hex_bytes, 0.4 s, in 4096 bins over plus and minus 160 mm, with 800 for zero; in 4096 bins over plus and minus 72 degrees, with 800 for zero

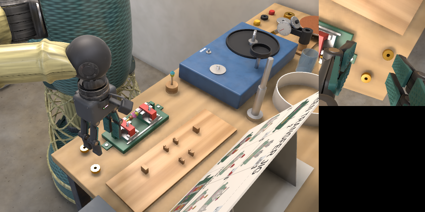R -132 597 527, 0 100 1, -60 1 -80, 56. Camera 697, 1 68 73, 100 -1 0

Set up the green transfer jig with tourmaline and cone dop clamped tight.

7FD9939987FC8027D1802
